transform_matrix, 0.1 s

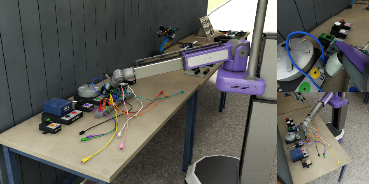R 883 207 42, 58 15 -80, 8 -99 -13, 0, tips 18 34 105, 19 61 104, 7 33 70, -8 29 64, -18 31 56. Base. Camera 108 1967 805, 27 -89 -37, -96 -29 1
matrix: 0.811 0.079 0.579 0.883 -0.011 -0.989 0.151 0.207 0.584 -0.128 -0.801 0.042; gripper: 0.000; thumb: 0.018 0.034 0.105; index: 0.019 0.061 0.104; middle: 0.007 0.033 0.070; ring: -0.008 0.029 0.064; little: -0.018 0.031 0.056
base: 0.000 0.000 0.000

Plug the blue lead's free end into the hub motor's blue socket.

matrix: 0.812 0.078 0.578 0.874 -0.012 -0.989 0.150 0.206 0.583 -0.129 -0.802 0.061; gripper: 0.005; thumb: 0.018 0.027 0.104; index: 0.018 0.067 0.105; middle: 0.007 0.033 0.074; ring: -0.008 0.029 0.067; little: -0.018 0.031 0.058
